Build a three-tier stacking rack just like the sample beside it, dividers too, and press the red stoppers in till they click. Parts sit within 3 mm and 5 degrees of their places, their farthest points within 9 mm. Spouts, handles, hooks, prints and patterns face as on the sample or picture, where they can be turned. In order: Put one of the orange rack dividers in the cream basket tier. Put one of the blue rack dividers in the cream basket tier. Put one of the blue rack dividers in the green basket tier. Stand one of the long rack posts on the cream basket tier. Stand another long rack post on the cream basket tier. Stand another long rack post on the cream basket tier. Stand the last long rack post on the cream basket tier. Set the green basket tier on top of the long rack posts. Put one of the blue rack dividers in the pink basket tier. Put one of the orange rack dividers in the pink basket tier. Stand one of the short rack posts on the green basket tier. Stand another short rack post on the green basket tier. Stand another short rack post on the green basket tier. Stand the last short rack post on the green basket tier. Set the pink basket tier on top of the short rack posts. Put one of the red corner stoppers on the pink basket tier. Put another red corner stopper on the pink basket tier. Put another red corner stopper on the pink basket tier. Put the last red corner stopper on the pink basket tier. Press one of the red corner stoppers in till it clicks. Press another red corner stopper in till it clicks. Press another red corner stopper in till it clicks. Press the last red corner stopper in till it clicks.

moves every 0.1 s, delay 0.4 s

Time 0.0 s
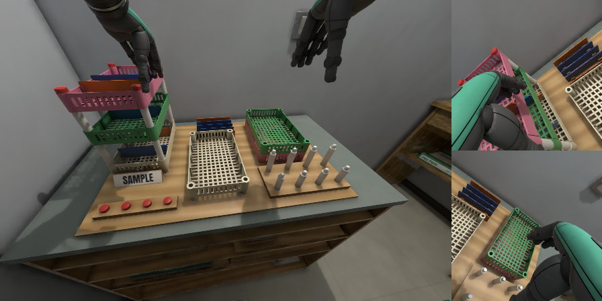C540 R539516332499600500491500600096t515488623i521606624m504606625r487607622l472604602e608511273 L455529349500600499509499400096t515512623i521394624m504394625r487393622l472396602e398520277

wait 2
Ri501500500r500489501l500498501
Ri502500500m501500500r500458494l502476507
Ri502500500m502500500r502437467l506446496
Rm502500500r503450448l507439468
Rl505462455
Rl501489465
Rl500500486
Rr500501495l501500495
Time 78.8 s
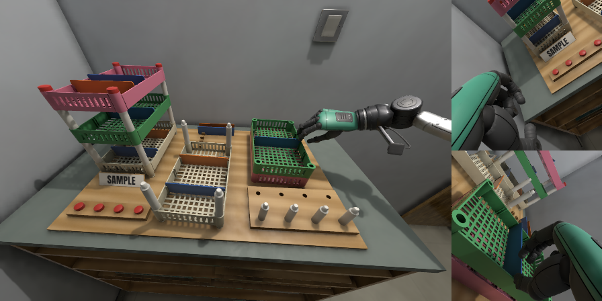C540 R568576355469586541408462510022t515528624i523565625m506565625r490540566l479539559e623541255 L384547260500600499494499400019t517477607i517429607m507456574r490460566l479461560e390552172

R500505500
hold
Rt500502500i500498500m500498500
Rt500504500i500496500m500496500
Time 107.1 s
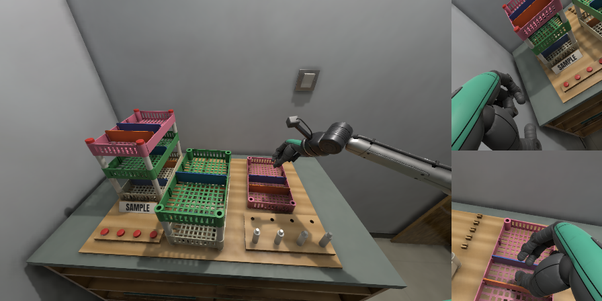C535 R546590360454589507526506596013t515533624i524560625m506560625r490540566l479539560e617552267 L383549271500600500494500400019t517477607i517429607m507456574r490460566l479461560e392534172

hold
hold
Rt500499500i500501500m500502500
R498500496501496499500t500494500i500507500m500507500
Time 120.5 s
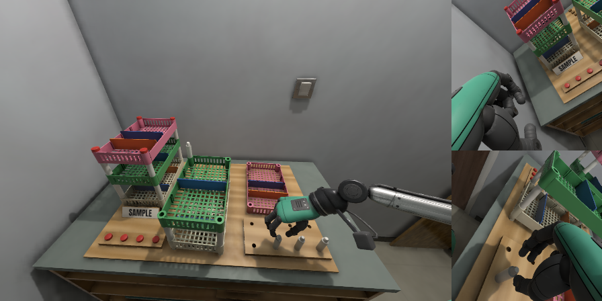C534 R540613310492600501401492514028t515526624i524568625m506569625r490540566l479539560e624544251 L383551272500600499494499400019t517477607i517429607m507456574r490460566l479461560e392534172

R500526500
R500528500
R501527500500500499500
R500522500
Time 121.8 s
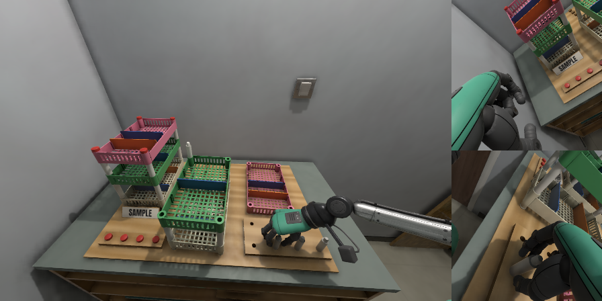C534 R540628310493600501401493514025t515527624i524566625m506567625r490540566l479539560e623552254 L383551272500600499494499400019t517477607i517429607m507456574r490460566l479461560e392534172

Rt500497501i500501500m500497501r500500501
Rm500496500l500500501
Rt501513497i499494499m500497498r500500499l500500499
Rt502524492i499488497m499492496r500500497l500500498
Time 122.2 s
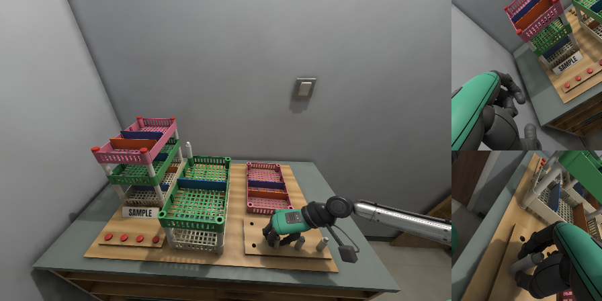C534 R540628310493600501401493514016t515531624i524562625m507562625r490540566l479539559e623552254 L383551272500600499494499400019t517477607i517429607m507456574r490460566l479461560e392534172

R500498500t502526491i498487496m499491495l501500497
R499489501t502519494i498490497m499492496r500500497
R497477505i498489496r500500497l501501497
R489467517t503518493m500491496r500500497
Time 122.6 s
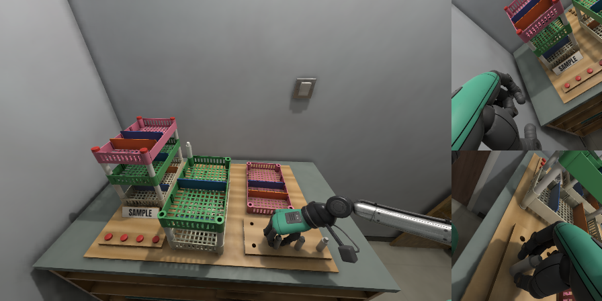C534 R540628310493600501401493514011t515534624i524560625m506559625r490540565l479539558e623552254 L383551272500600499494499400019t517477607i517429607m507456574r490460566l479461560e392534172

R481462529i498488496r500500497l500500498
R477460537t503519492r500500497l500500498
R477459538t503520492i497488495l500500498
R477459538r500501497l500501498e479516536
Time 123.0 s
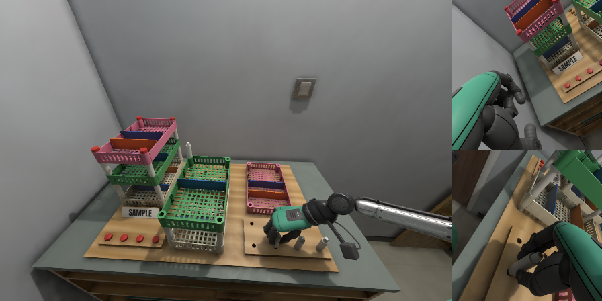C534 R539622311493600501401493515010t514535624i524560626m505559624r490540562l479540555e622551255 L382551272500600499494499400019t517477607i517429607m507456574r490460566l479461560e392534172

R477458537t503521492i497487495e475512539
R477459537m500491496l500501499e473506540
R477459537i498486495r499501499l500501499
R477460539t504523491m500490495
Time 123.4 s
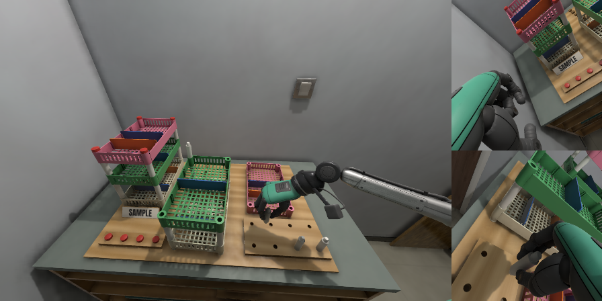C534 R530606326493600500401493515010t515535624i524560625m506558624r491540559l479540553e616560267 L383551272500600499494499400019t517477607i517429607m507456574r490460566l479461560e392534172

R476461540t504525490i497485494r499501499
R474467542m499489495r500502499
R472475545i497485494
R470489548i497484494
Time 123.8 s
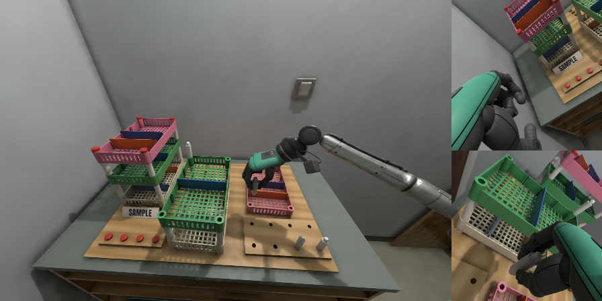C534 R520588343493600500401493514009t515535624i524560625m506558624r490542556l478541551e603561284 L383551272500600499494499400019t517477607i517429607m507456574r490460566l479461560e392534172

R470500548501500501500i497482493m500495497
R477509538
R486511525
R494508512
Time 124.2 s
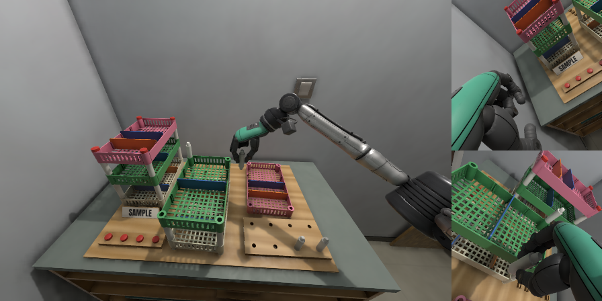C534 R509577361493600499401493514007t515536624i524562625m506554623r490543556l478541551e585557299 L383551272500600499494499400019t517477607i517429607m507456574r490460566l479461560e392534172

R499504504
Rt503517494i498485495m500499500
Rt502516494
Rm500499500
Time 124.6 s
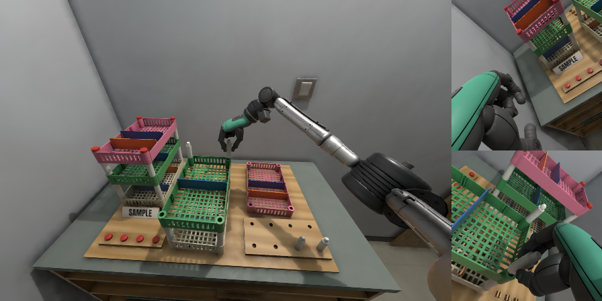C534 R502581372492600499401492514008t515536624i524562626m506555623r490543556l478541551e573555304 L383551272500600499494499400019t517477607i517429607m507456574r490460566l479461560e393534172

R500502501t503516494
R501506502499500499500
R502510503
R501513502
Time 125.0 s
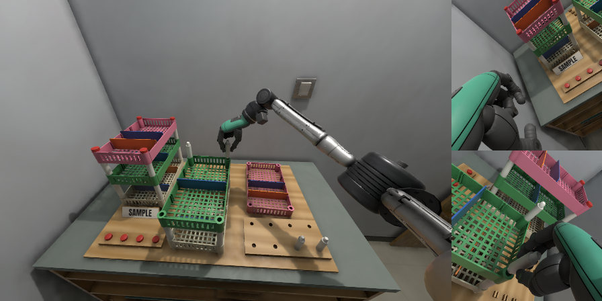C534 R502581373492600500401492514008t515536624i525562626m506556624r490543556l478541551e573556304 L382551272500600499494499400019t517477607i517429607m507456574r490460566l479461560e392534172

R500514500i496484494e502503499
R500517499t504519493i496482493m500497498
R501516500499500499500t505521492i496481492m500495498
R501514501t505523491i496480492m500495498
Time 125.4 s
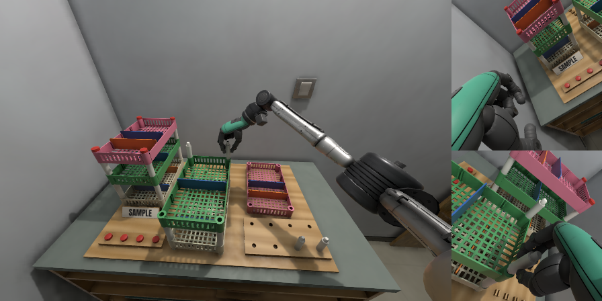C534 R502584373493600499401493514008t514536624i525562626m506556624r490543556l478541551e572556304 L383551272500600499494499400019t517477607i517429607m507456574r490460566l479461560e392534172

Rt507522491m500497499
Ri496480492
Rt508522491
R501508501t508526488i495478490m500495498
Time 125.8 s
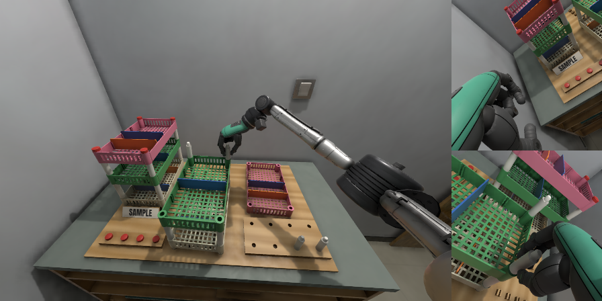C534 R502587374492600499401492514006t513537623i525561625m506554623r490543556l478541551e572557305 L383551272500600499494499400019t517477607i517429607m507456574r490460566l479461560e392534172

R501511501t509527488i495477490
R501514501
Rt508530486i496473488m500495498
Rt509523489i488478490m499495497
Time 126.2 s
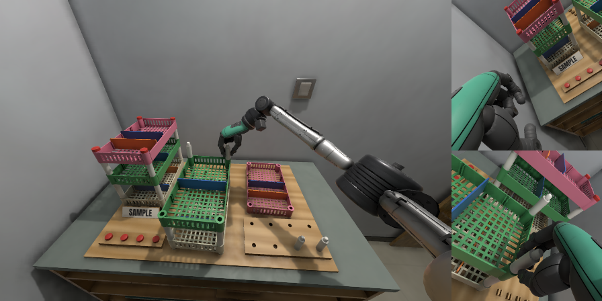C534 R502587374492600499401493514005t513537623i525561625m506554623r490543556l478541551e572557304 L383551272500600499494499400019t517477607i517429607m507456574r490460566l479461560e392534172

R499508499t511517493i489480491m499498498
Rt513513495i493481492m500500499
Rt513512495i493483493
R499506500t507506498i496491497
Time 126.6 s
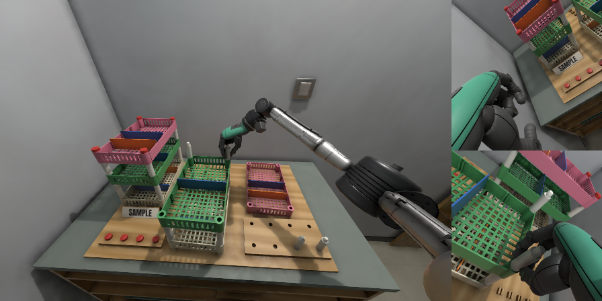C534 R502588374492600499401492514000t511541622i528561625m506551622r490543556l478541551e572558304 L382551272500600499494499400019t517477607i517429607m507456574r490460566l479461560e392534172

R500503500t500501500i500499500
R500501500t499500500i502500500m500502501
Rt499499500i501501500m500503501
R499500500t500498500i500502500m500504501
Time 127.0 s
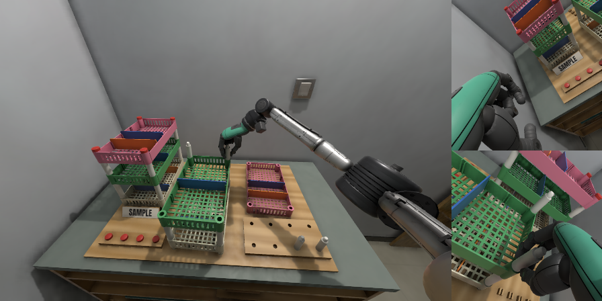C534 R502589374492600499401492514002t511540622i526562625m505551621r490543556l478541551e572558304 L382551272500600499494499400019t517477607i517429607m507456574r490460566l479461560e392534172

Rt500498500i500503500
Rt502493501i498504499m500509502r500499502l501498502
Rt503493502i497501500m500512503r500498506l500498505
Rt504494502i496499500m500511503r500498504l500499504
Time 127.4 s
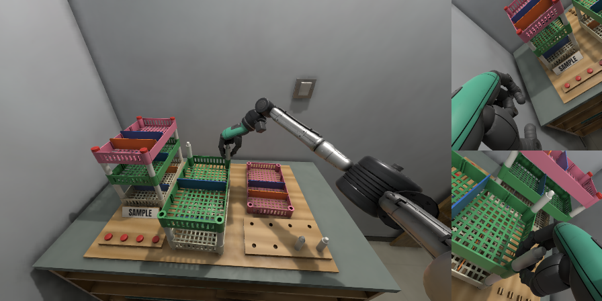C534 R502589373493600499401493514005t510538622i529564626m506553621r490543556l478541551e573558304 L383551272500600499494499400019t517477607i517429607m507456574r490460566l479461560e392534172

Rt503496501m501504502r500497504l500499503
R500499500t502494501i499503500m501504501r500498504l500500502
R501497500t501495500
R500490500t500497500i500502500m500502500l501500502
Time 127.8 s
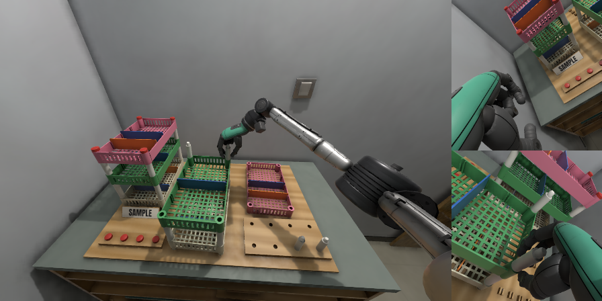C534 R502589373493600499401493514019t512531624i526567626m506563624r490541560l478539554e572558304 L383551272500600499494499400019t517477607i517429607m507456574r490460566l479461560e392534172

R500480499500501500500r500501502l501499502
R500467499l500500502
R502454498500502500500l500500502
R508453490500503500500
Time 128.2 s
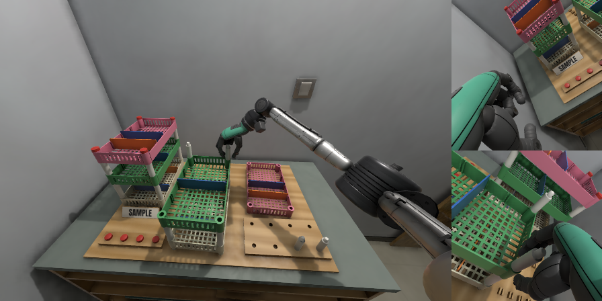C534 R502588373493600499401493514028t515525624i524569626m507569626r490539564l478539557e572557304 L383551272500600499494499400019t517477607i517429607m507456574r490460566l479461560e392534172

R519463477500504500500
R530484466500504500500e545503482
R535505461500504501500
R537519458500504501500
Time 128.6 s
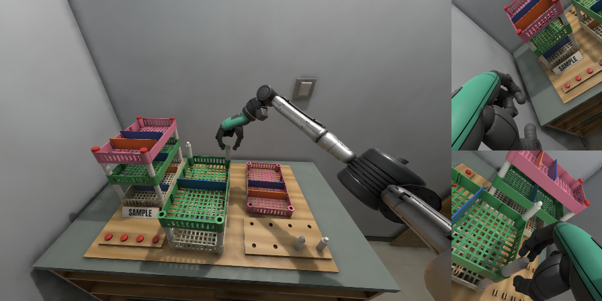C534 R502573373493600499402493517028t515525624i524568626m506569626r490540566l478539559e574551305 L383551272500600499494499400019t517477607i517429607m507456574r490460566l479461560e392534172

R536525458499504500500
R535526458499504500500
R535526458499504500500
R535526458499503500500
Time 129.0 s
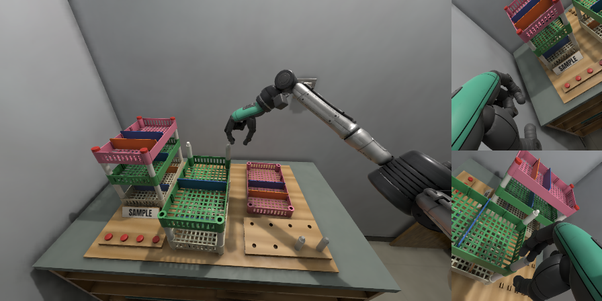C534 R516570358492600501403492523028t515525624i524568626m506569626r490540566l479539560e593555295 L382551272500600499494499400019t517477607i517429607m507456574r490460566l479461560e392534172

R535526459499503500500
R534528460500504500500
R533531462500504500500
R531535463499504500500
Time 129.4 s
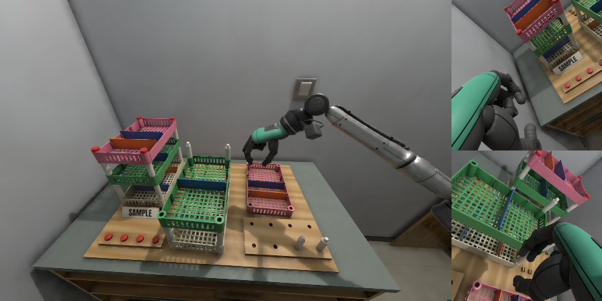C534 R528579343492600502404492528028t515525624i524568626m506569626r490540566l479539560e611557276 L383551272500600499494499400019t517477607i517429607m507456574r490460566l479461560e393534172

R529539466499503500500
R528541468500503500500
R527541469500504500500e502466471
R524537473500504500500
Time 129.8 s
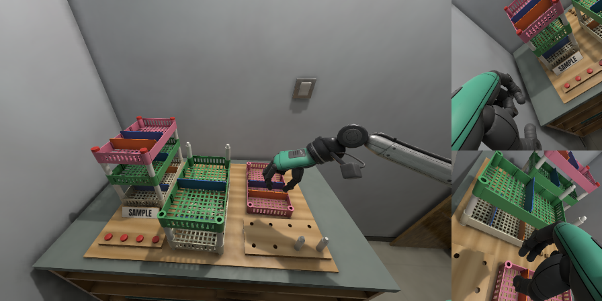C534 R543592325492600502406492534028t515525624i524568626m506569626r490540566l479539560e623544254 L382551272500600499494499400019t517477607i517429607m507456574r490460566l479461560e392534172

R519528479500503500500
R512519486
R505508494
hold
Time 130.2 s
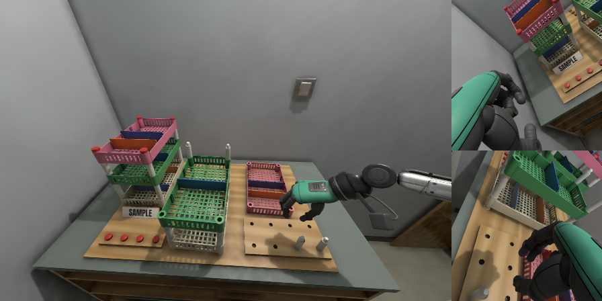C534 R553607313492600503408492538028t515525624i524568626m506569626r490540566l479539560e625530241 L383551272500600499494499400019t517477607i517429607m507456574r490460566l479461560e392534172

hold
hold
R500508500
R501517500
